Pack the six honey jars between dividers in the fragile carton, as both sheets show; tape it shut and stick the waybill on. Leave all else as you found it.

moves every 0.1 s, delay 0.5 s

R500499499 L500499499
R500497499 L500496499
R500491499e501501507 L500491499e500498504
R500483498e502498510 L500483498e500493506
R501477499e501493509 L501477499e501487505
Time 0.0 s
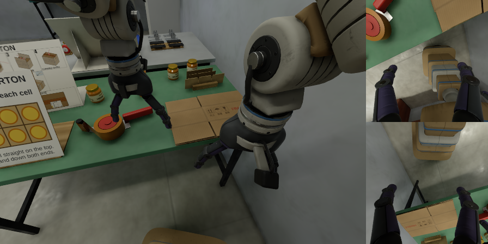C547 R531576286500600500401500515126t500426646i500574647e583493273 L476575319500600500599500485126t500575646i500426647e428493294

R501473498e500489506 L501473498e502484502
R500474498e499486504 L501473498e502483502
R500476498e498485504 L500475498e502483503
R500478499e499485504 L500478499e502484503
R500476500e499483502 L500477499e502483502
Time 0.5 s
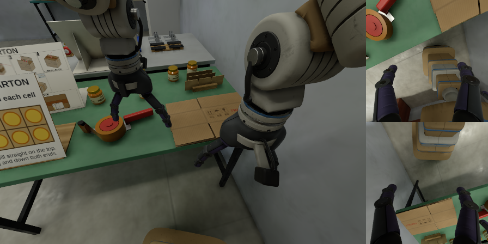C547 R531576287500600500401500515126t500426646i500574647e583497275 L476574319500600500599500485126t500575646i500426647e427496295

R500478499e499483501 L500478499e502484502
R501480498e500482501 L500479499e502485503
R501480498e500481500 L500479499e502484503
R500478499e500479500 L501478498e502484503
R500479499e500480500 L501479498e502483503
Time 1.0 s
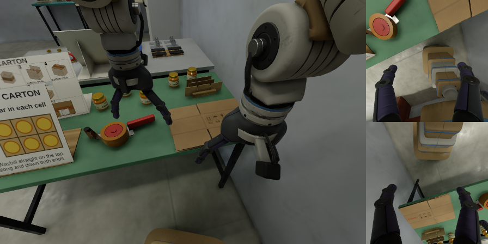C547 R531574288500600500401500515126t500426646i500574647e583501278 L476573321500600500599500485126t500575646i500426647e428498297

R500485499e500483502 L500485499e501484503
R501492498e500491502 L500492499
hold
hold
hold
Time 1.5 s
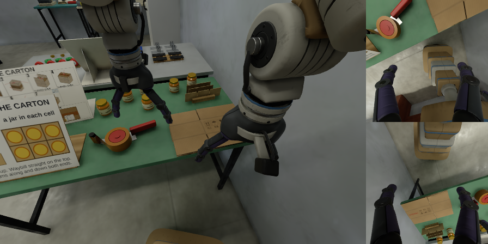C547 R531575289500600500401500515126t500426646i500574647e583502279 L476573322500600500599500485126t500575646i500426647e428500299

R500498499
hold
B503500501
B508500504
B515501507
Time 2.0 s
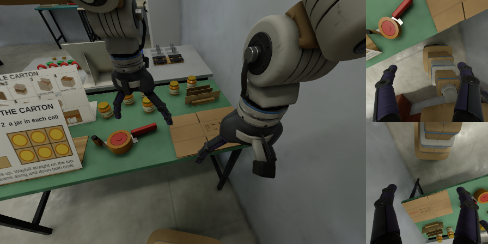C547 R531577289500600500401500515126t500426646i500574647e583502280 L476575322500600500599500485126t500575646i500426647e428500300

B522501510
B529501513
B534501516
B539501518
B543502519
B545502520
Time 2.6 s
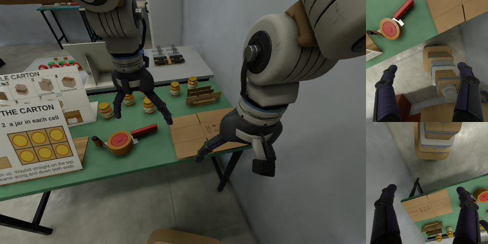C547 R531576290500600500401500515126t500426646i500574647e583502281 L476575323500600500599500485126t500575646i500426647e428500301

B545502521
B545502521
B543502520
B539501518
B536501516
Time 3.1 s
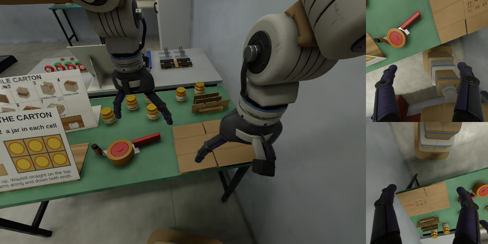C547 R531576290500600500401500515126t500426646i500574647e583502280 L476575323500600500599500485126t500575646i500426647e428500301

B532501514
B525501511
B517501508
B510501505
hold
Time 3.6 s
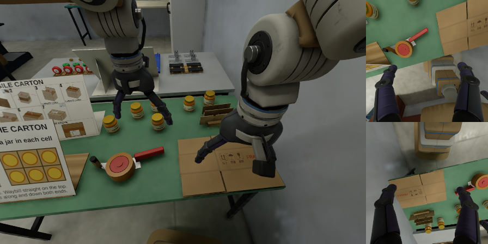C547 R531576289500600500401500515126t500426646i500574647e583501279 L476575322500600500599500485126t500575646i500426647e428500299

hold
hold
hold
L490518501500486501500t500498500i500502500e491505502
L478538502500472501500t500496501i500506502e483509503
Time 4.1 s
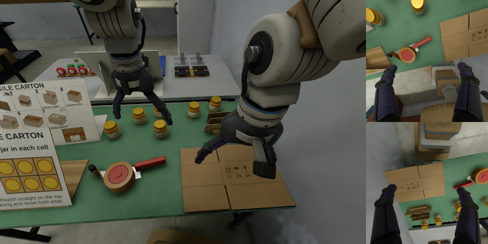C547 R531576289500600500401500515126t500426646i500574647e583501279 L476575321500600500599500485126t500575646i500426647e428500299

L469548499500466501500t500499500i500501500e476513504
L465550494500466500500e472521506
L464550490501465500500
L465548489501465499500
L470543489501466499500
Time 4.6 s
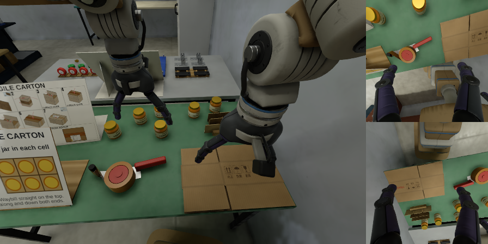C547 R531576289500600500401500515126t500426646i500574647e583502280 L475578322500600500600500492126t500574646i500426647e427501300

L473541489501467499500
L477538489501467500500
L479535489501466500500
L480534488500466500500
L481530487500468501500
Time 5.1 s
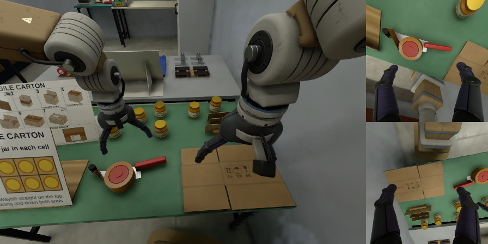C547 R531576289500600500401500515126t500426646i500574647e583501280 L458604320499600499586501552126t500573646i500428647e412513303

L488519491500479501500
hold
hold
hold
hold
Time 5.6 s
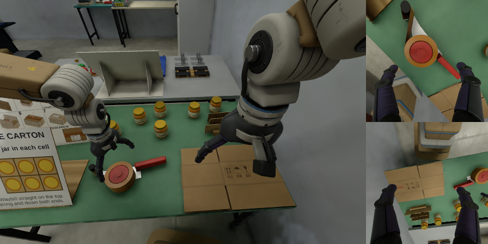C547 R531576289500600500401500515126t500426646i500574647e583501280 L445624315500600500541500591126t500573646i500428647e400528302

hold
hold
hold
L502497498
hold
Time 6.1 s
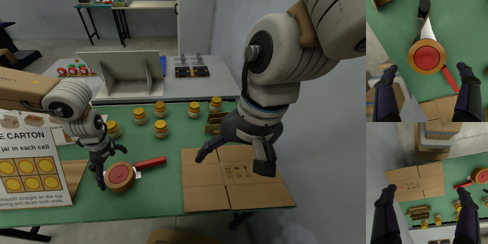C547 R531576289500600500401500515126t500426646i500574647e583501280 L442630313500600500523500597126t500573646i500428647e398532302

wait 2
L500513499
L500528499
L499535499
L500533499501500499500
L500528498
L500520498
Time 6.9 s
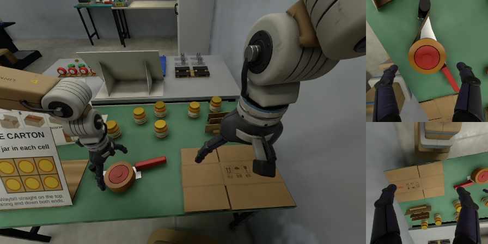C547 R531576289500600500401500515126t500426646i500574647e583501280 L442629312500600500523500597126t500573646i500428647e398531302

L501509499
L501502499
hold
Lt500495500i500505500
hold
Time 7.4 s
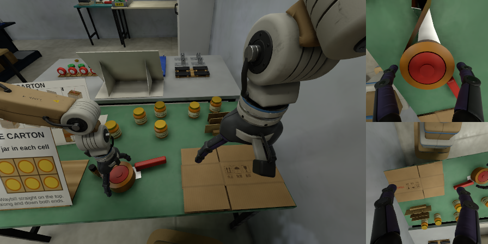C547 R531576289500600500401500515126t500426646i500574647e583501280 L442646312500600500523500597126t500573646i500428647e400543304

hold
Lt500497500i500504500
Lt500497500i500504500
Lt500497500i500504500
Lt500497500i500504500
Lt500497500i500504500
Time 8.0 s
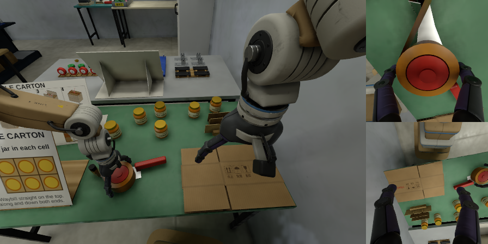C547 R531576289500600500401500515126t500426646i500574647e583501280 L442648312500600500523500597119t500568646i500433647e400545304

Lt500497500i500504500
Lt500497500i500504500
Lt500497500i500504500
Lt500502500i500499500
Lt500492501i500513501
Lt500481501i500529500
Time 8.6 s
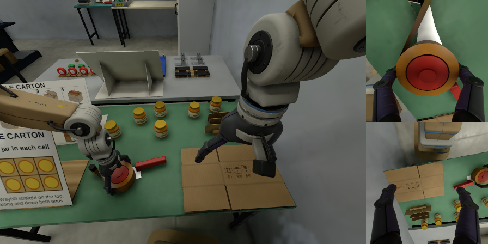C547 R531576289500600500401500515126t500426646i500574647e583501280 L442648312501600500523500597106t500562646i500440647e400545304

Lt500472501i500541497
hold
Lt500473500i500542496
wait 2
L500486500
L499475502
L494474510
L489480518
Re499501501 L483488528e496490497
L480494534e496498498
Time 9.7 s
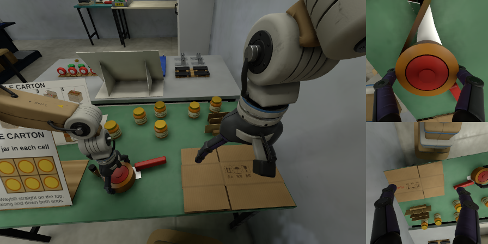C547 R531576289500600500401500515126t500426646i500574647e583501280 L442648312500600500523500597099t500558647i500443647e400545304

L478497536e497504499
L478498535
L478498534
L480500532
L486507522
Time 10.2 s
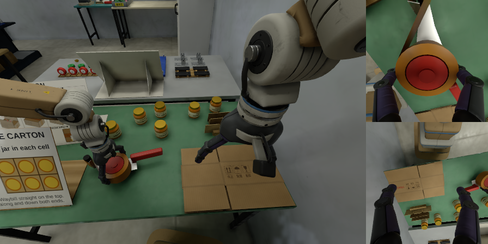C547 R531576289500600500401500515126t500426646i500574647e583502280 L437640319500600500523500597099t500558647i500443647e397538302

L493514511
L497517504
L500515501t500480501i500532499
L501508499t500493501i500511501
Lt500501500i500499500
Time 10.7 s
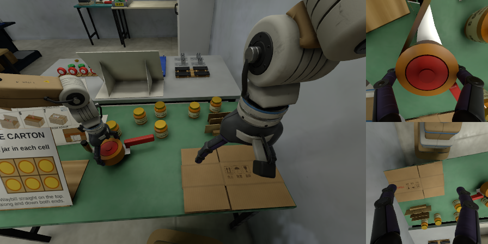C547 R532577289500600500401500515126t500426646i500574647e584502280 L426640338501600499523501597099t500558647i500443647e398540302

L501498498t500503500i500497500
Lt500505500i500496500
Lt500512500i500488500
Li500490500
hold
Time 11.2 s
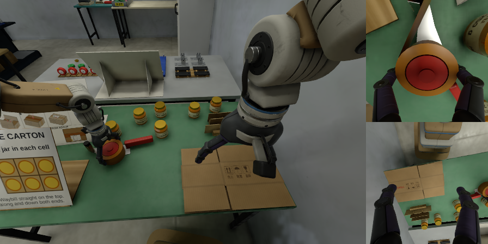C547 R532577289500600500401500515126t500426646i500574647e584502280 L423649341500600500523500597100t500558647i500442647e401545304

hold
Lt500499500
hold
hold
L501489499
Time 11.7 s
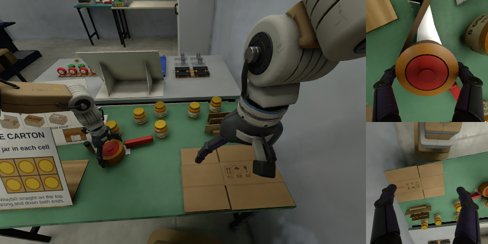C547 R531577289500600500401500515126t500426646i500574647e583502280 L423649341501600500523500597124t500571647i500430647e400545304

L501477499
L501464499
L501455498
L500451499
R503501499500498500500t500505500i500494500 L504454499t500495500i500506500
R511510505497490500500t500512500i500488500e507501499 L519472496498497500500t500489500i500512500
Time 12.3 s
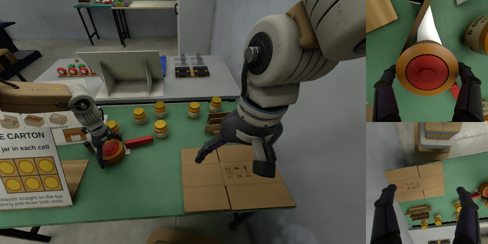C547 R531577289500600500401500515126t500426646i500574647e583502280 L423647341500600500523500597126t500571646i500429647e400545303

R521519511495481500500t500512500i500489500e511499497 L536491493497494500500t500489500i500511500
R528523515494475500500t500510499i500490499e511497495 L543502491497493501500t500492499i500511499
R530523515495473499500t500507500i500489500e506496496 L541503490498494501500t500495499i500511499e528501514
R529521514496473498500t500505500i500489500e502500499 L536502488498495501500t500495500i500511500
R529521513497473498500t500505500i500488500e501504503 L533500488499496501500t500494500i500513500
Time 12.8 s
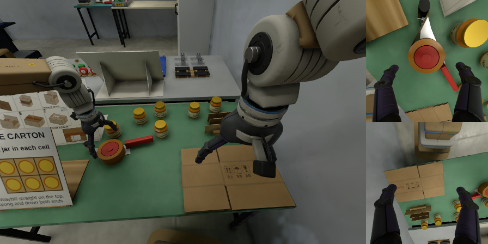C547 R532577289500600500401500514126t500427646i500572647e584502280 L424626341501600501523499597123t500570647i500430647e396533301

R529520513498473497500t500506500i500489500 L531500489499497501500t500493500i500513500
R531520514498473496500t500507500i500489500 L530499490500497501500t500492500i500512500
R531519515498473496500t500508500i500488500 L529500489t500492500i500511500
R531519515498472496500t500508500i500489500 L529499489501498501500t500492500i500505500e523499506
R532519515498472496500t500508500i500495500 L530498489501497501500t500492500i500504500e527494505
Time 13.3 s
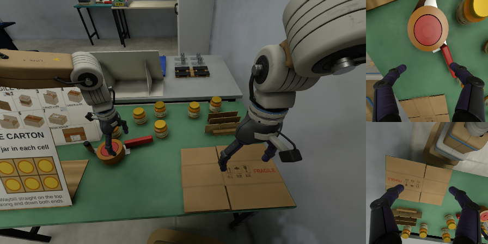C547 R544588297504599491404502472095t500443646i500554647e588501278 L442625337500600497513503599091t500556646i500449646e407532306

R534520516498472496500t500508500i500496500 L530498489501497501500t500492500i500502500e526496505
R535520516498473497500t500508500e503513507 L531499489501497501500t500499500i500504500e526500504
R536521518497473497500t500501500i500495499e508519509 L533499488502497500500t500491499i500516497
R541525518497474497500t500509499i500483497e513526509 L535500485502497500500t500497500i500504500
R544526518498476496500t500503499i500496499e518528507 L538499484502497499500t500488498i500513497
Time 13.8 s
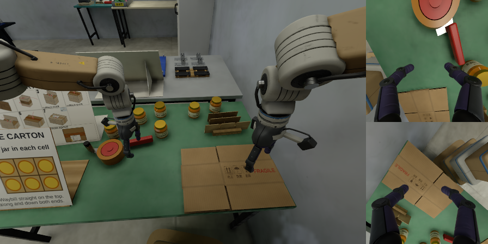C547 R560599305515598490428504431067t500453646i500537647e588504281 L458626332498600497508504600063t500545646i500465646e418533310

R549528516499477496500t500512498i500488497e522529504 L540501481501496498500t500499500i500492501
R553529514499479496500t500501500i500509501e526530501 L541501479501495498500i500492501e534499498
R556530512500482496500t500499501e530533498 L541501476500495498500e536498496
R554527508500485496500i500510502e529531495 L537501477500495498500
R535516503501491497500e518520496 L523501485
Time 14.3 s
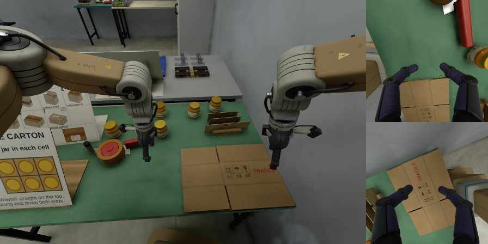C547 R579611315524597494469501405051t500462646i500529646e591512284 L474626327496600499502501600043t500534646i500475645e432532312

R513504500 L507499494
R499498500
L497499499
hold
hold
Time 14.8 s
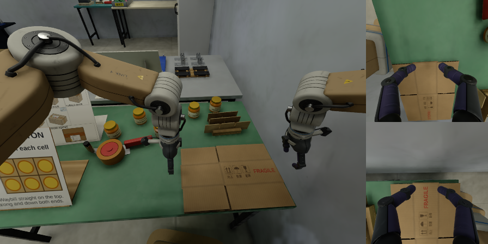C547 R606626322531595500504499400048t500467646i500532646e604527284 L495627317499600500494499600049t500533646i500468646e448533311

hold
hold
R498497498 L498499499
R498496498 L497499499
L497499499
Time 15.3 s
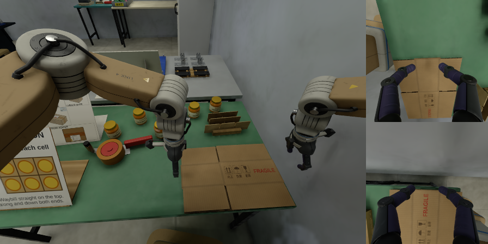C547 R610628323532595502507500400050t500466646i500533646e607529283 L497627315500600500493500600049t500533646i500467646e450533311

hold
hold
R497518500e496519505 L500516499
R496538500e495537508 L501533499
R496549499e494548507 L501542499
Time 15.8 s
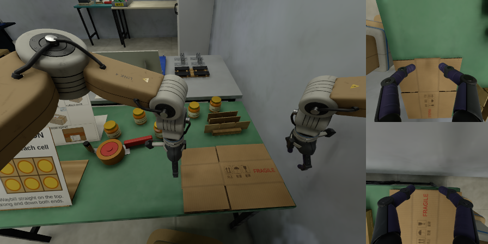C547 R609627323532595502507500400050t500466646i500533646e607529283 L497627315500600500493500600049t500533646i500467646e450533311

R497547499e494547503 L501540500500500499500
R496538498e493538501 L500536498
R496524498 L501528499
R496510499 L501520499
R498503499 L501515499
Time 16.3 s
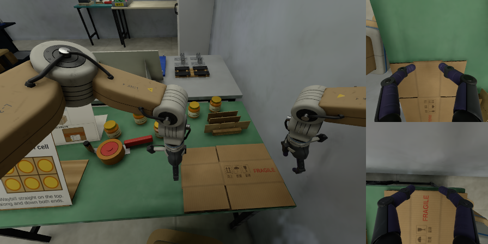C547 R609638323532595502506500400050t500466646i500533646e606536285 L497637316499600500493500600049t500533646i500467646e451538311

L500508499
hold
hold
Lt500501501i500499502
hold
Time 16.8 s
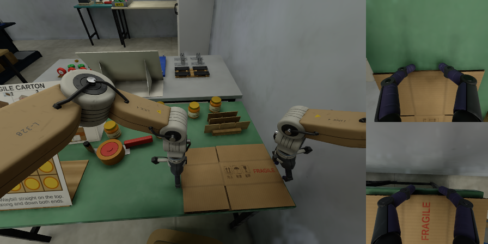C547 R607652323532595502506500400050t500466646i500533646e603551285 L498653316500600500493500600049t500533646i500467646e455550310

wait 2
Lt500501501
Li500499502
Lt500502501
hold
L501505498t500502501i500499502
R497499499 L503505498
R495499499 L505504498
R494499499 L507504498t500502501
R488499500500499501500 L501505497501499500500t500502501i500498502
R479498501500498504500 L489505495501498500500
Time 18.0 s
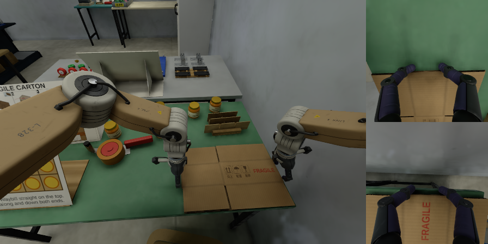C547 R607652324532595502507500400050t500466646i500533646e603551286 L498653316500600500493500600049t500533646i500467646e455551310

R469498503500497507500 L477505493500497499500i500496502
R459498505499496510500 L469505492500497500500
R496497499500500499500t500500499i500499500 L496499499500500499500i500494502 B500500500
R496496498 Lt500499500i500493502 B500500500
hold
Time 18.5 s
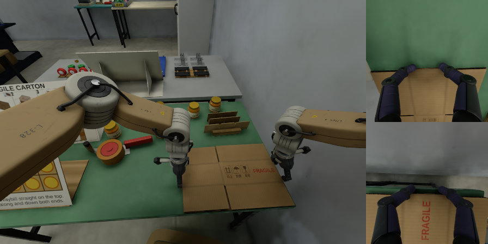C547 R606652324533594502506500400050t500466646i500533647e602552286 L500652316500600500493500600049t500534646i500469646e456551309

Ri500497498 Lt500499499
R499499498500501502500i500499499 Lt500499499
Rt500500501
Rt500498501i500502501 Li500498500
R502499499500500501500t500486500i500514500 L498500499
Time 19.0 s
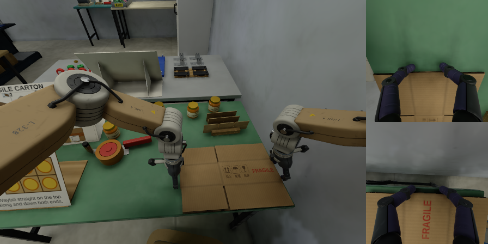C547 R605652324534594502508500400050t500467646i500534647e600551286 L496652315502600500491500600052t500535647i500466648e450551310

R503498499500500502500t500485500i500516500 L494500499
R505498498500500503500i500513500 L492500499501500501500i500499500
R504499498500500504500 L491500499
R503500498500500503500 L491500499
R501500499 L490499499500501501500i500501500
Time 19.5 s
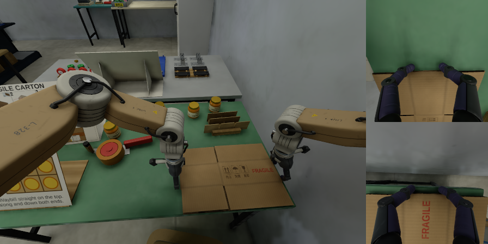C547 R605652324532595502507500400051t500466646i500533647e602551286 L497652315501600500491500600051t500534646i500466647e452551310

R500500499500500501500 L490499499
R499500499500500501500 L491499499
R496500498500500502500 L492499499i500501500
R490499498500500502500 L492499499i500501500
R486498497500500503500 L493499499
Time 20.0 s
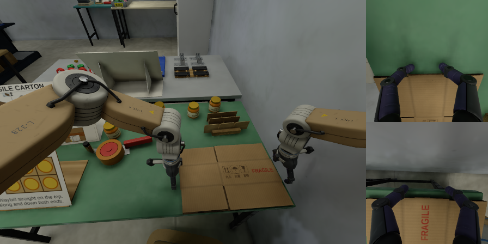C547 R608652323528596502507500400079t500452646i500548647e605551284 L494652315501600500491500600052t500534646i500465647e450551311

R482498498500500504500 Li500501500
R476499498500500506500 Li500501500
R469499498500500508500 Li500502500
R466499498
R497497499500500499500t500503500
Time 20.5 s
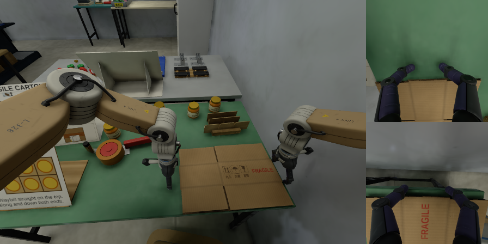C547 R607653323526597501507500400080t500451646i500548647e606551284 L490652315500600500492500600051t500534646i500466647e447550311

R497497499t500504500i500503499
Rt500504500i500503499
Rt500502500i500501500
Rt500499500i500499500
Rt500508500i500490500 Li500499499
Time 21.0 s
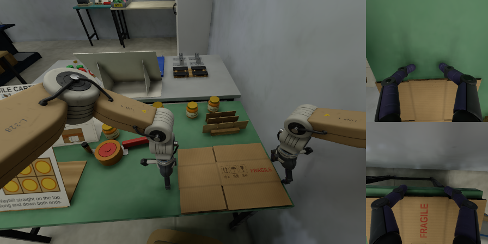C547 R604653322524597501507499400079t500449646i500545647e604551283 L488652314499600500492500600050t500534646i500467647e443550311

R498499498t500511500i500488500 Li500499500
R496499498i500487500
R496499498t500502500i500496500
R497500498t500512498i500482497
R497500499t500521495i500470492
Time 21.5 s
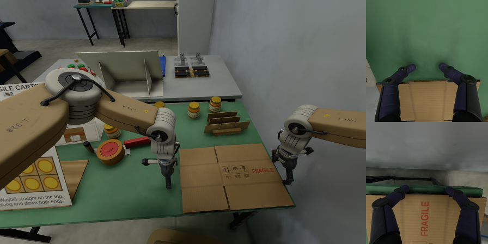C547 R606652323524597501507500400079t500453646i500548646e607551284 L490652315500600500492500600049t500534646i500468647e446550311

R498499499t500526493i500465489
Rt500495502i500509503
hold
hold
Rt500492501
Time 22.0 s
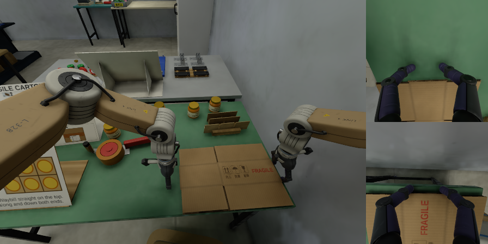C547 R605652323524597501506500400047t500467645i500530645e607551284 L490652315500600500492500600050t500534646i500467647e446550311

Rt500495500
R499498499t500496501
Rt500497501i500501500
hold
Rt500499500
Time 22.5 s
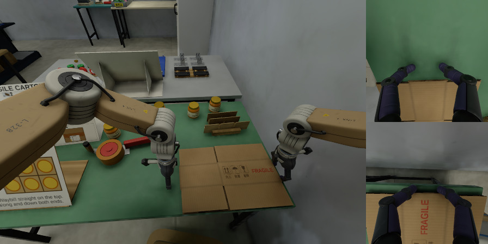C547 R605652323524597501507500400043t500470646i500529647e606551284 L490652315500600500492500600050t500534646i500467647e446550312

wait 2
R498499498t500501500
R497499498
R496499498
R496499499t500501499
Rt500501499
Rt500501499
Rt500501500
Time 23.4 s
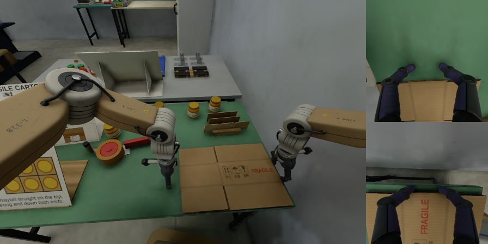C547 R605652323524597501507500400052t500465646i500533647e606551284 L490652314500600500492500600050t500534646i500467647e446550311

hold
R496499498
R492499498
R489499498
R487499498t500500501
R486499498
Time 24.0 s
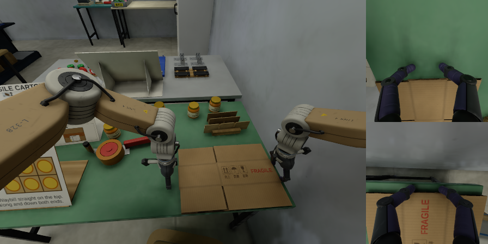C547 R604652323524597501507499400050t500466646i500533647e606551284 L490652315500600500492500600050t500534646i500467647e446550311

R487499498
R490499498i500501500
hold
R498500499
hold
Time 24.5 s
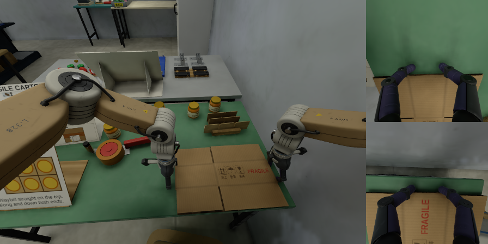C547 R599652322524597501507499400050t500466646i500533647e604551285 L490652315500600500492500600050t500534646i500467647e446550311

Ri500499500
R496500499t500499500 L497499498
R491500500500499500500t500499499 L494499497
R485500502500498500500 L488499495500499500500
R480499504500497500500 L482499495500498500500
R477499505500497500500 L479499494500497500500
